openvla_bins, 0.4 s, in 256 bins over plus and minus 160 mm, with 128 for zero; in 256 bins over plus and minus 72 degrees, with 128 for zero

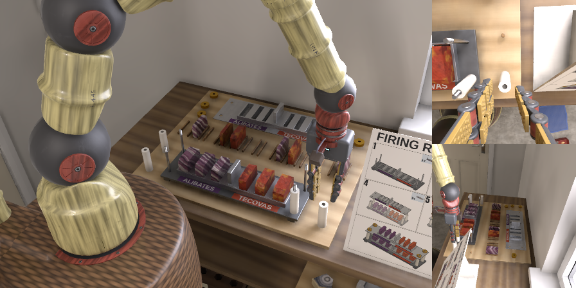R 255 110 1138, 7 77 64, 88 25 -40, 33. Base. Camera 956, -8 -77 -63

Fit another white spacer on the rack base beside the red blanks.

129 135 133 128 128 128 65 128 128 128
